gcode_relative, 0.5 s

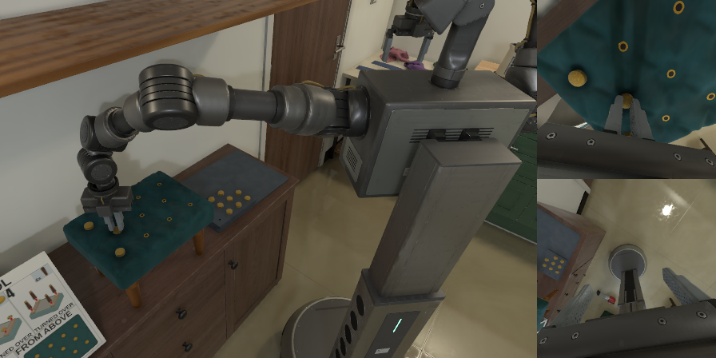R 381 -70 580, 0 0 -100, 0 -100 0, 110. L 41 799 245, 0 0 -100, -1 -100 0, 13. Base. Camera -652 525 970, 76 -14 -64, -14 -99 6

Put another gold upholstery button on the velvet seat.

T1 G91 G1 X0.0 Y0.2 Z0.0
T2 G91 G1 X9.9 Y-25.6 Z34.7 A0.0 B0.0 C0.0 S36.8
